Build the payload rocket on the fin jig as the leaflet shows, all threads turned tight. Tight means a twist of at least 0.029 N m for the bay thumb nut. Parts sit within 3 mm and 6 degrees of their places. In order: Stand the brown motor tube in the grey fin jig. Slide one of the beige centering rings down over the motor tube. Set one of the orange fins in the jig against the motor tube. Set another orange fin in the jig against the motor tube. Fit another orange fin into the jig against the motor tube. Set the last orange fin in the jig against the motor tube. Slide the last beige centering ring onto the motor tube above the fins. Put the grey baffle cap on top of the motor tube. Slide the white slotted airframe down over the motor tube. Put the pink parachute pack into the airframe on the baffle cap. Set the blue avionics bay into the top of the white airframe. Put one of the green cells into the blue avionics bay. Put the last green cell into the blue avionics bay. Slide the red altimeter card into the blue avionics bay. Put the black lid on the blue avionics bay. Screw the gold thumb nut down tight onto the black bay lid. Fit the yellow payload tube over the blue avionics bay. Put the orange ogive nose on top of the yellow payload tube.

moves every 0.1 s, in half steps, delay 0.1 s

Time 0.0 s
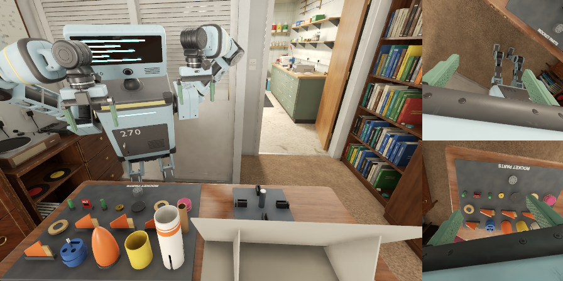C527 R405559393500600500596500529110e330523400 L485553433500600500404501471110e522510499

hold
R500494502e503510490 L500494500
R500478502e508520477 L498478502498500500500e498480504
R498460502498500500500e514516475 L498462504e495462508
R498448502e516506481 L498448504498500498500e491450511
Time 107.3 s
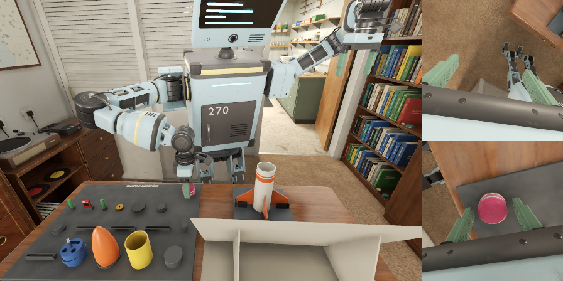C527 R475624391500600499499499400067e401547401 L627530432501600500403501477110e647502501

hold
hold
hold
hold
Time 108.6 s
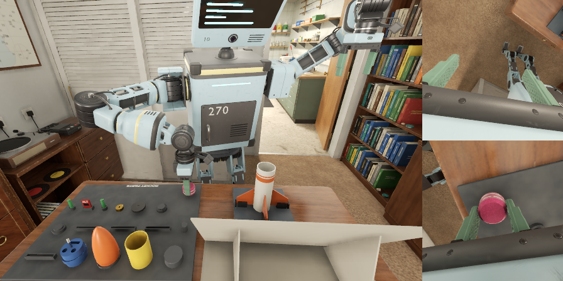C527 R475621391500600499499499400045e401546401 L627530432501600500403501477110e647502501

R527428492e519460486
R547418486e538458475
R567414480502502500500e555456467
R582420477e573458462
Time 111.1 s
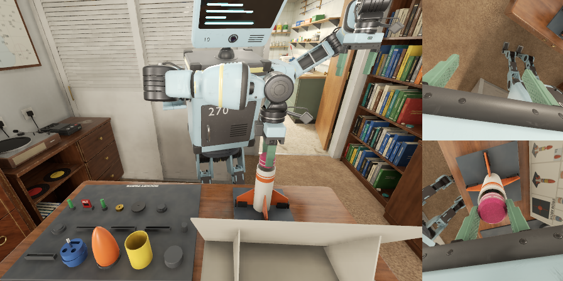C527 R539581372500600499494499400045e463525387 L627530432501600501403501477110e647503501

R500512502e500504500
R500512500
R500514500
R500512500
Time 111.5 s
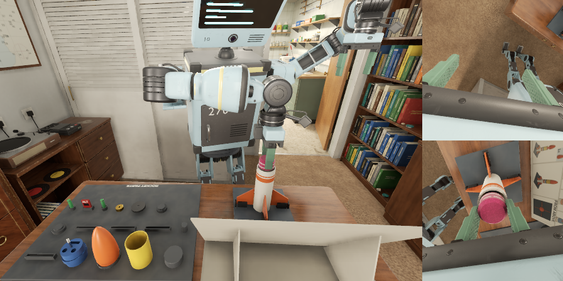C527 R539583372500600500494500400045e463526387 L627530432501600501403501477110e647502501

R500512500
R500510500
hold
R500502500
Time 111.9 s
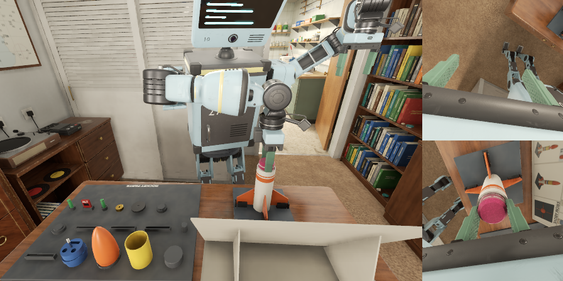C527 R539585372500600499494499400045e463527386 L627530432501600500403501477110e647502501

hold
hold
R500500500500500500513
hold
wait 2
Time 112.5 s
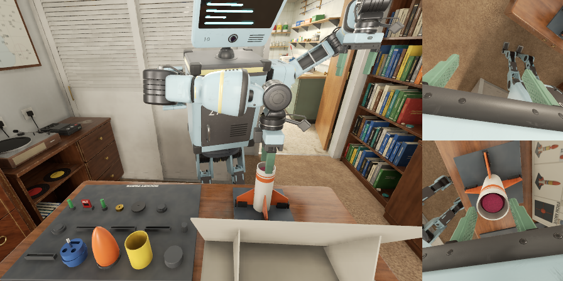C527 R539585372500600499494499400058e463527386 L627530432501600500403501477110e647502501

hold
hold
hold
R496482498
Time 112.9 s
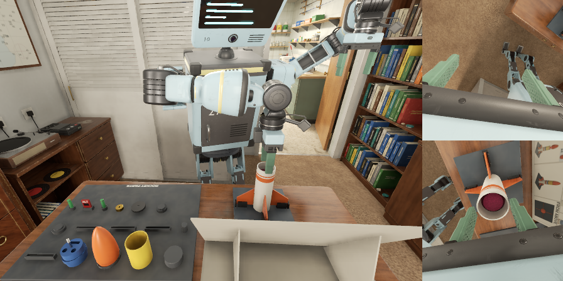C527 R539585372500600499494500400058e463527386 L627530432501600500403501477110e647502501

R490468495500500500514
R467468489
R440480481
R409494470
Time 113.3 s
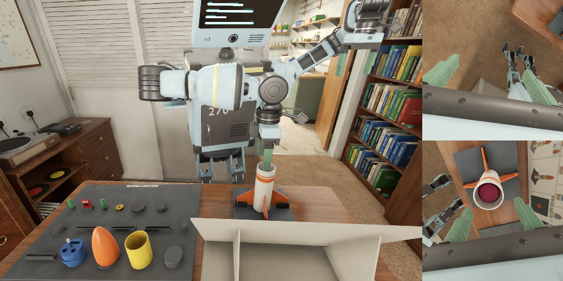C527 R532579370500600499494499400072e456525386 L627530432501600500403501477110e647502501

R389508463
R378516460
R380514460
R378514460e403510520
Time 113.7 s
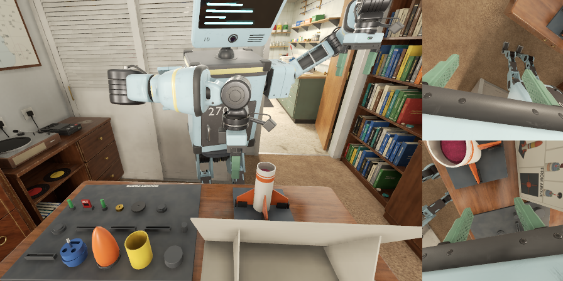C527 R511581363501600499494499400072e440527387 L627530432501600500403501477110e647503501

R378516460500498502500e408510526
R378516460e414514529
R376514460e420516533
R376514460e427516534
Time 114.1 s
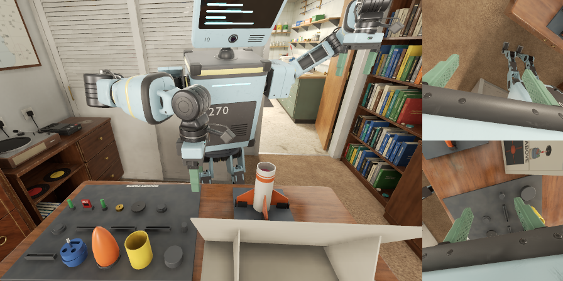C527 R481585353500600500495500400072e415531394 L627530432501600500403501477110e647503501

R378514458e435516536
R380516460e445516533
R380512460
R376518460
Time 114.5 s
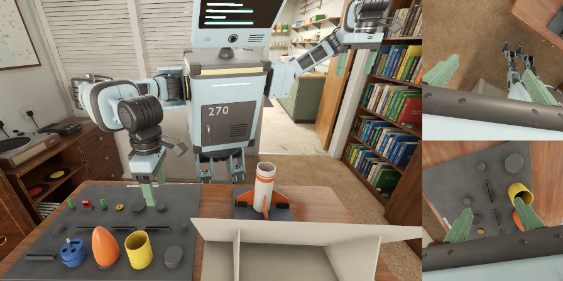C527 R455588344500600500495500400072e402534401 L627530432501600500403501477110e647503501

R378516458
R378514460500498502500
R378514460
R380518460
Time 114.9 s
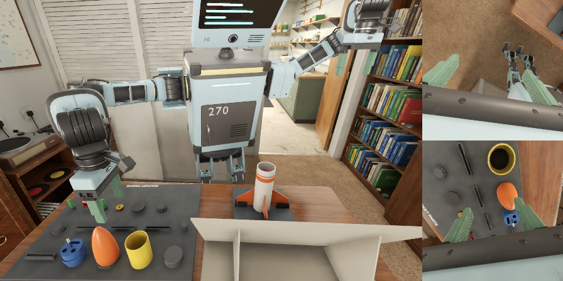C527 R432591337500600500496500400072e397537405 L627530432501600500403501477110e647503501

R384526462e498506500
R409542470
R434554477
R467552489
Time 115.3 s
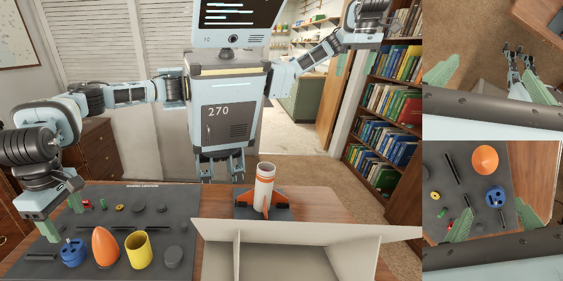C527 R408600329500600500496500400072e397541405 L627530432501600500403501477110e647503501

R490538495
R500520498
hold
hold
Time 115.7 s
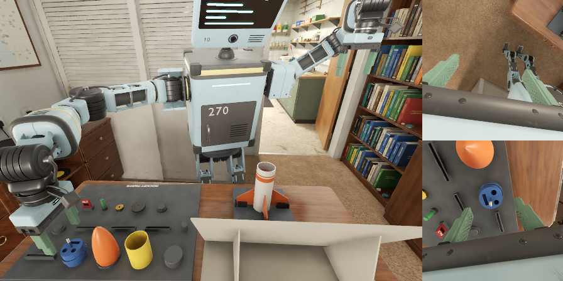C527 R406605328500600500496500400072e397543405 L627530432501600500403501477110e647503501

R498510504
R497522508
R497540508
R498552502
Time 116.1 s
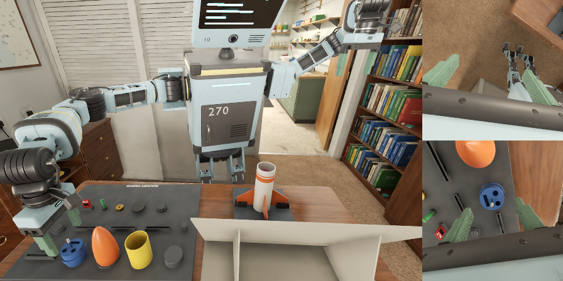C527 R406609330500600500496500400072e396544406 L627530432501600500403501477110e647503501

R500554500
R500546500498500500500
R500532500
R500518500
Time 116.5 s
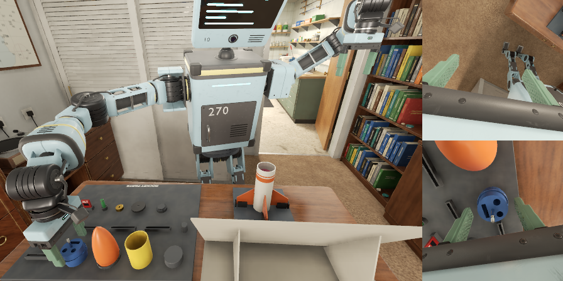C527 R406619330500600499496499400072e397548405 L627530432501600500403501477110e647503501

R500508500
hold
hold
R500500500500500500472
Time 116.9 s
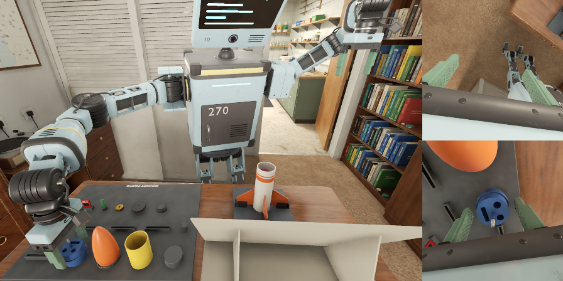C527 R406620330500600499496499400072e397549405 L627530432501600500403501477110e647503501

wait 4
R500500500500500500492
hold
hold
R500482500
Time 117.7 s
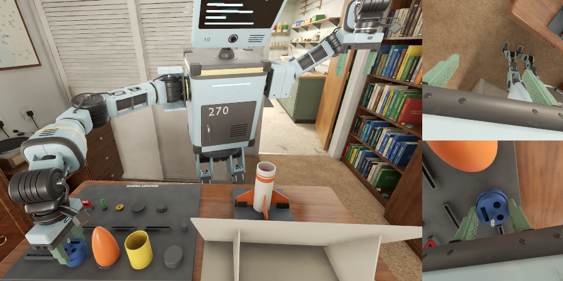C527 R406620330500600499496499400049e397549405 L627530432501600500403501477110e647503501

R500460500
R502432500
R504410502
R518390504
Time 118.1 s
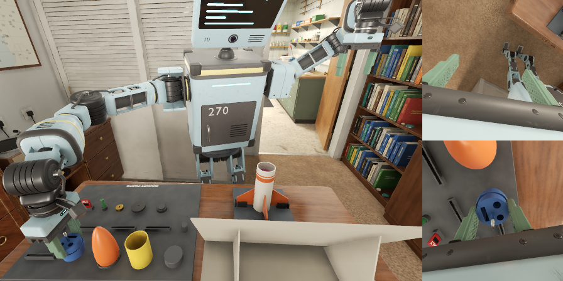C527 R406610330500600499496499400049e395544406 L627530432501600500403501477110e647503501

R535384509e498454504
R558392517502502500500e502454504
R578408525
R597430530
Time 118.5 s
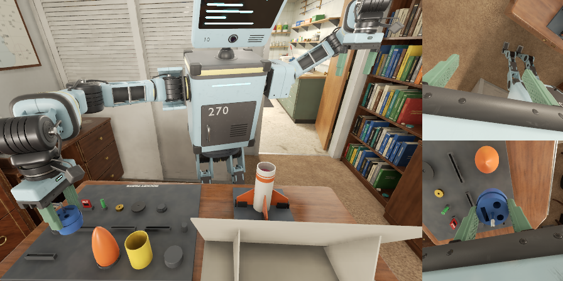C527 R415586333500600499495499400049e395535407 L627530432501600500403501477110e647502501

R609450533
R617466536
R622476538500502498500
R622480540e532478477
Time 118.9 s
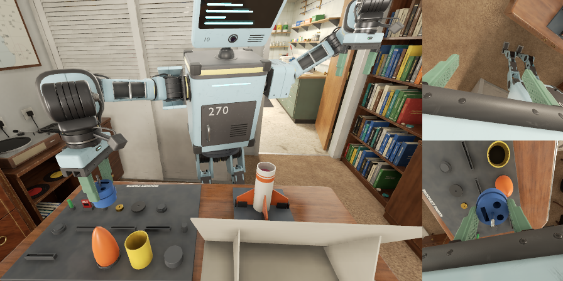C527 R439576340499600499495499400049e399531404 L627530432501600501403501477110e647503501

R620482540e540474475
R624480540502502500500
R624482538
R622484538
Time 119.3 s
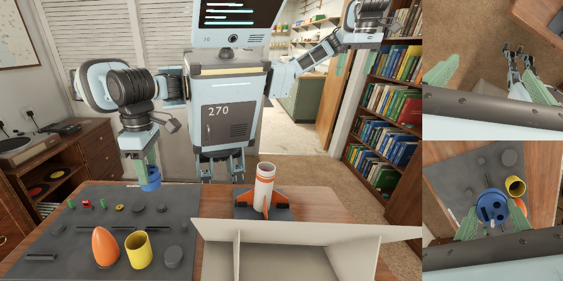C527 R465572349499600500493500400049e410526398 L627529432501600500403501477110e647502501

R622480538
R620480538e574474472
R620480538500502498500e580472475
R622480540e587476479
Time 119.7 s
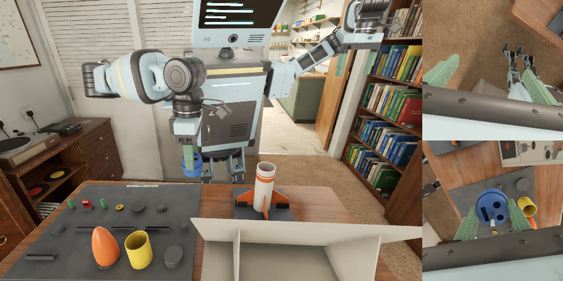C527 R491568357499600500493500400049e426521391 L627530432501600501403501477110e647503501

R622478538e595476482
R622482538e601478487
R620486538
R615490536
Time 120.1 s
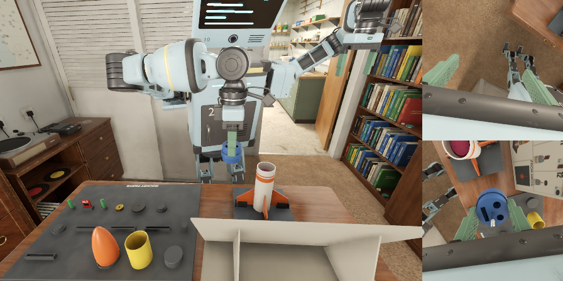C527 R518564365499600500492500400049e448517389 L627530432501600501403501477110e647502501

R605510535500502500500
R578532525
R550548516
R521550506
